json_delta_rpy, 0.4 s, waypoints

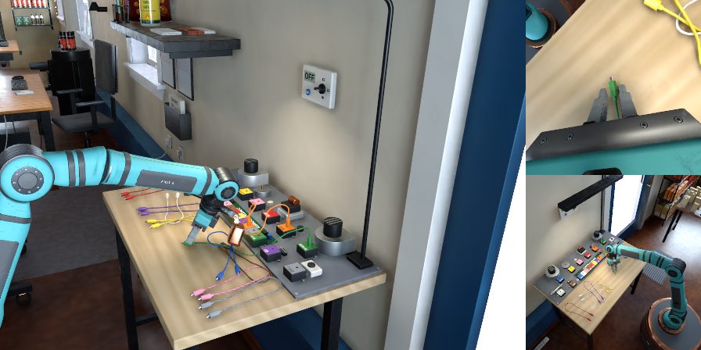R 730 -151 29, -29 39 -87, 80 59 0, 21. Camera -128 -1201 802, 70 61 -38, 66 -75 2

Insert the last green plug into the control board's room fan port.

{"arm": {"position": {"x": -3.2, "y": 4.4, "z": -11.6}, "rotation": {"roll": 0.0, "pitch": 0.1, "yaw": -0.4}}}
